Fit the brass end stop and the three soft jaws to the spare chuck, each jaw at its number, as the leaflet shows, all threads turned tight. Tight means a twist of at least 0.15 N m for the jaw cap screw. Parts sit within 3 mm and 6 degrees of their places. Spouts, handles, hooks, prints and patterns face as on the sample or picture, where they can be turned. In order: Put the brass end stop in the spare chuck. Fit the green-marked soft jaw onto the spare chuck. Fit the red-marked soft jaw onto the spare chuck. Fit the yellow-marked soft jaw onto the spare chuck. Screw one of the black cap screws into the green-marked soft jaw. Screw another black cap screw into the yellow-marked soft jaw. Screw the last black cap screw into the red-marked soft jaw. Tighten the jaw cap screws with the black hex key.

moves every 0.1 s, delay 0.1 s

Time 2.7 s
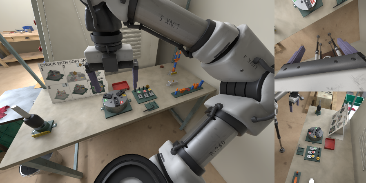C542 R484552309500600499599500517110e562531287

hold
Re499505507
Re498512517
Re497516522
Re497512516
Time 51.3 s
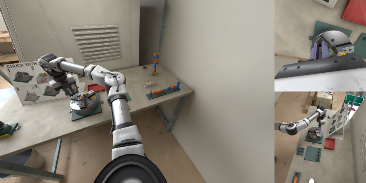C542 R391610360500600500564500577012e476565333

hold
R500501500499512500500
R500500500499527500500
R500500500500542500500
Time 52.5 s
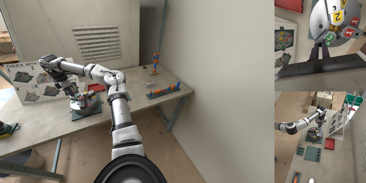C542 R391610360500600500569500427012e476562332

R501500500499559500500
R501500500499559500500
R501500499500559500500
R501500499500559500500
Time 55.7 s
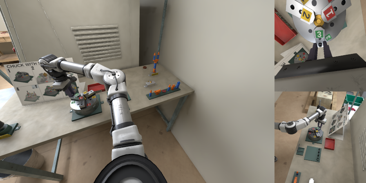C542 R391610360500600500525500403020e476562332

R500500500500441500500
R500500500500441500500
R500500500500441500500
R500500500501441500500
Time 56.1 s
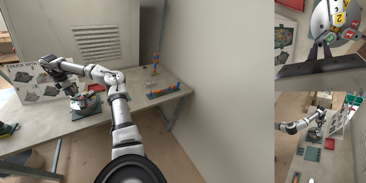C542 R391610360500600500586500449020e476563333

R500500500501441500500
R500500500500441499500
R500500500500443499480
R500500500500453500500
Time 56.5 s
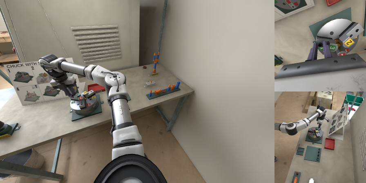C542 R391610360500600500590500545020e476565333

R500500500500468500500
R500500500500494500500
R500500500500519500500
R500500500500540500500
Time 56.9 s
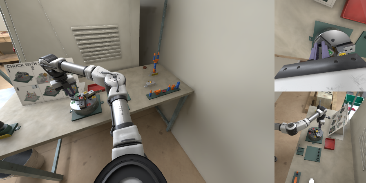C542 R391610360500600500569500572012e476565333

R500500500500553500500
R500500500500558500500
R500500500500559500500
R500500500500559501500
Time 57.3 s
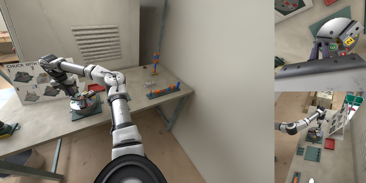C542 R391610360500600500600500509012e476564333

R500500500500560501500
R500500500499560501500e501499500
R500500500499559500500
R501500500500559500500
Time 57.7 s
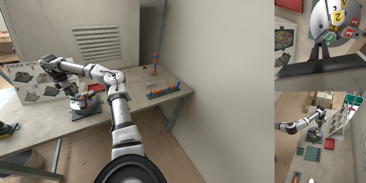C542 R390610360500600500561500421012e476562332

R501500500500559500500
R501500500500559500500
R501500500499559500500
R500500500499559500500
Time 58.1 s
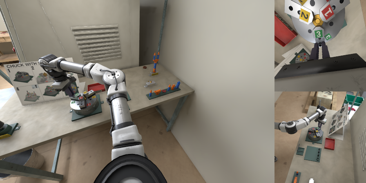C542 R391610360500600500477500403012e476560332

R500500500500560500500
R500500500500560500500
R501500499500559500500
R500500499500559501500
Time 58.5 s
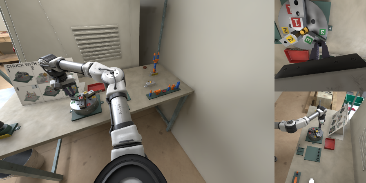C542 R391610360500600500415500447012e476558331

R500500499499559501500
R500500499499559500500
R500500499499559500500
R500500499499559500500
